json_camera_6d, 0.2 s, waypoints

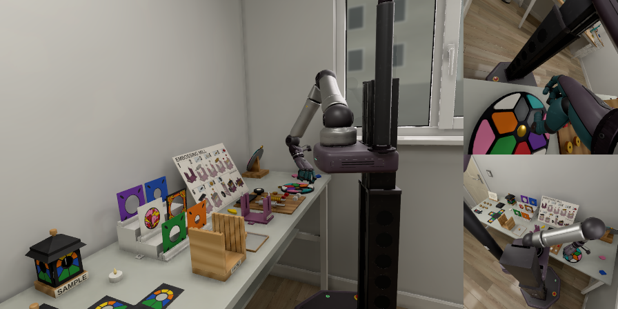R 383 150 1520, -6 98 16, 50 17 -85, 27, tips 16 18 107, 16 77 108, 6 44 74, -10 40 66, -21 39 59. Base. Camera 485, -6 -98 -18
{"arm": {"position": [0.383, 0.150, 1.520], "rotation": [0.865, -0.026, 0.501, 0.498, 0.174, -0.850], "gripper": 0.027, "thumb": [0.016, 0.018, 0.107], "index": [0.016, 0.077, 0.108], "middle": [0.006, 0.044, 0.074], "ring": [-0.010, 0.040, 0.066], "little": [-0.021, 0.039, 0.059]}, "base": [0.000, 0.000, 0.000]}

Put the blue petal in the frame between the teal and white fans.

{"arm": {"position": [0.378, 0.110, 1.558], "rotation": [0.768, -0.157, 0.621, 0.639, 0.254, -0.726], "gripper": 0.028, "thumb": [0.016, 0.018, 0.107], "index": [0.016, 0.077, 0.108], "middle": [0.006, 0.044, 0.074], "ring": [-0.010, 0.040, 0.065], "little": [-0.021, 0.039, 0.059]}, "base": [0.000, 0.000, 0.000]}
